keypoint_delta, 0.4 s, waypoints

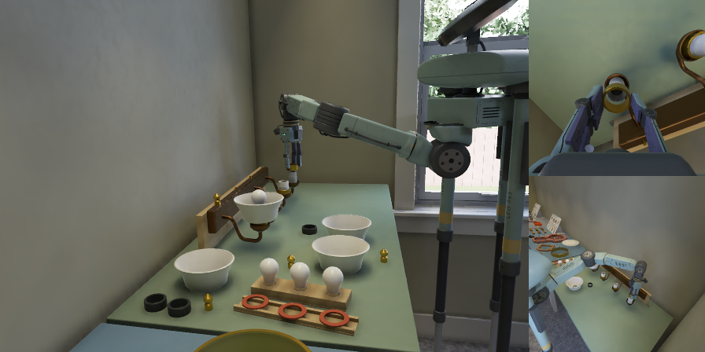R 99 298 1626, 0 100 0, -68 0 -73, 45. Base. Camera 454, -1 21 98, 100 5 0

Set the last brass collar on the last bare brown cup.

R499538500497499497503499504 B500500500
